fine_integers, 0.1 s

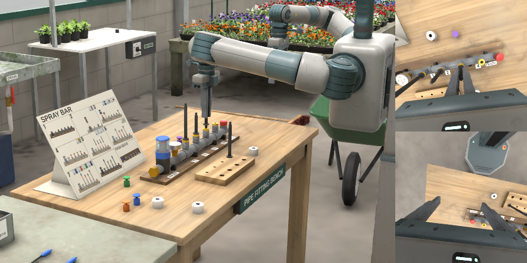R 440 -282 268, 0 0 -100, 0 100 0, 128. L 640 -23 151, 0 0 -100, -13 -99 0, 11. Base. Camera -354 2110 842, 41 -86 -31, -90 -44 0
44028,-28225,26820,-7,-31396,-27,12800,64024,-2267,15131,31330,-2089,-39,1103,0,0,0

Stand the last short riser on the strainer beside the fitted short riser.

44025,-28205,26827,-4,-31406,-10,12800,64093,-2273,13628,31319,-2079,-33,3,-17,24,1
